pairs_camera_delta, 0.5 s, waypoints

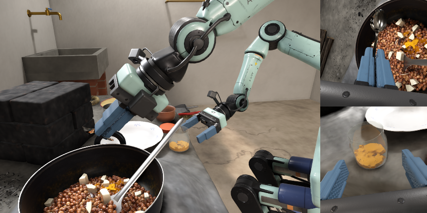R 114 93 771, -83 48 -28, -46 -30 84, 90. L -104 42 403, -69 68 24, 67 49 55, 6. Camera 395, -1 -94 -34

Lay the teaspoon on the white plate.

R: position x=+26 y=-59 z=+30 rotation rx=+4.7 ry=+2.9 rz=-7.8 grip=+4 | L: position x=-26 y=-26 z=+105 rotation rx=+15.6 ry=-6.7 rz=-8.2 grip=-6
